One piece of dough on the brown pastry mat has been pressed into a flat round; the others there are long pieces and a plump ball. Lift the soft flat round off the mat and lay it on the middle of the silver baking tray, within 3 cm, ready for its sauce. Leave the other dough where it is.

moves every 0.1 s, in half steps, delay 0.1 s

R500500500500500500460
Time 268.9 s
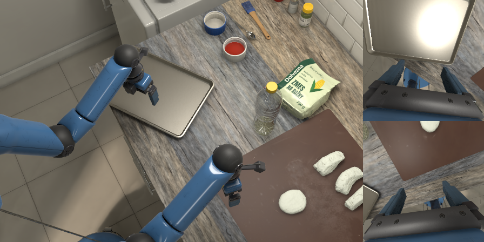C562 R509829364502600502529501404094e451792310 L442837450506600501585496448094e386803394

R503502500501500498460 L497498503501498498500
R507504498501500496460 L492498509505496497500
R515508498502500491500 L486496519509494492500
R523514499503500487460 L478496531514492491500
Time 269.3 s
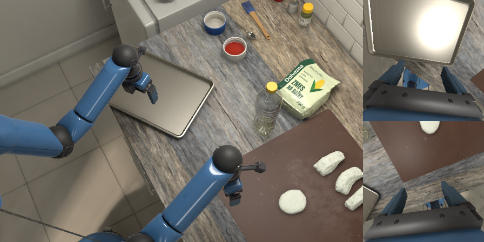C562 R510830364504600503529501404081e451793310 L441837451508600504586495450094e385804394

R530520497505500483466 L471494541519488487500
R537524495506500478500 L466492547522486484500
R542526495508500475500 L462492552523484483500
R545528497508500473500 L462492552525484484500
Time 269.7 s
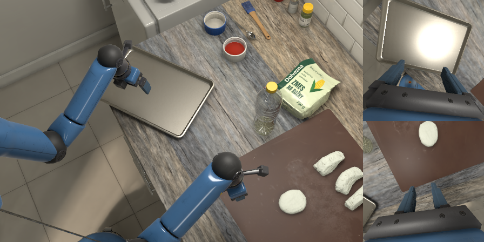C562 R517835363518598507530501404040e449795307 L434835461517597519590493457094e379806391

R546528496508500473500 L462490552525484484500
R546528496508498473500 L462490552526484483500
R546530496508500473500 L462490552526484483500
R546528496508500473500 L461490553526484483500
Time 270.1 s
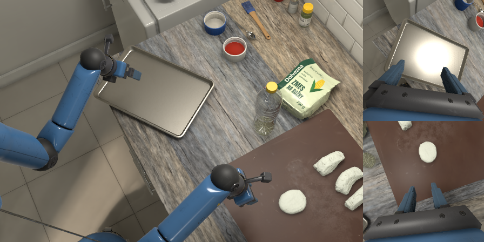C562 R528842362537592513530501405040e446798303 L426834472525588540594488467094e372809386

R546528496508500473500 L461488553526482483500
R548526494508500473500 L459490552523482483500
R546526496508500473500 L459490552525484484500
R544526496508500473500 L461488553525484484500
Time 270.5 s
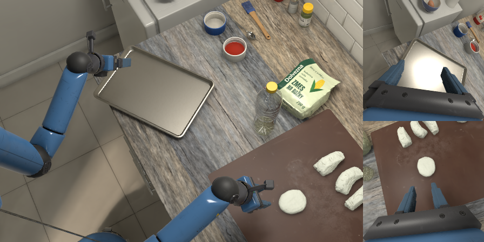C562 R538848361555582518530500405040e445800300 L417831484530576558595481476094e367810382

R538522496507500477500 L465490546522486484500
R530518497506500481500 L468490539520488486500
R523512499505500486500 L475492531516490490500
R515508498504500490500 L481494521511492494500
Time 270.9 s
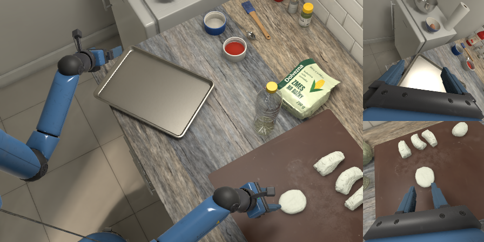C562 R546853360567571521531500405040e444801299 L410829494531562572595474482094e364811379

R508502499502500494500 L491496511507496495500
R503502500 L497498503
hold
hold
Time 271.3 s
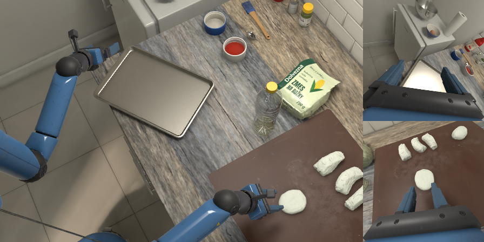C562 R548853360569568522531500405040e445801299 L408828496530558576595472483094e364811378

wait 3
R501498498e498508499 Le500506503
Re498514499
Re497518497 Le502514504
R500498500e497518497 Le502516504
Re497520497 L499498502e503518505
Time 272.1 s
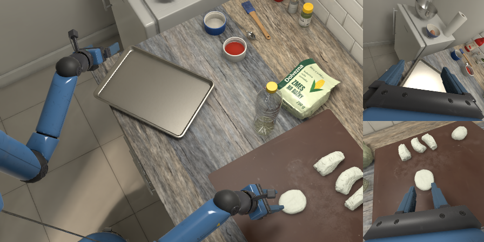C562 R548853360569568522531500405040e444803298 L408828496530558576595472483094e364813379

Re498524499 Le502520507
Re498526499 Le503524508
Re498530499 L500498500e503526508
R500498500e498532499 Le505528510
